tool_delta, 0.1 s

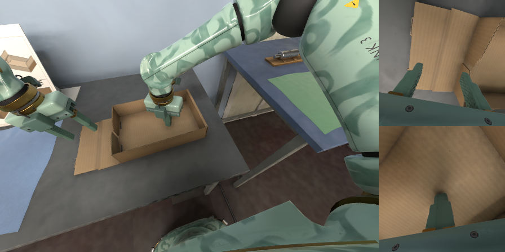R -80 383 292, 0 100 0, 98 0 -22, 0. L -324 316 207, 19 98 6, 93 -20 32, 65. Base. Head -17 54. Camera 398, 0 81 58, 100 0 0

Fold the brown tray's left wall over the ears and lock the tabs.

R499500510500499500500 L501485515505500500500 B500500500
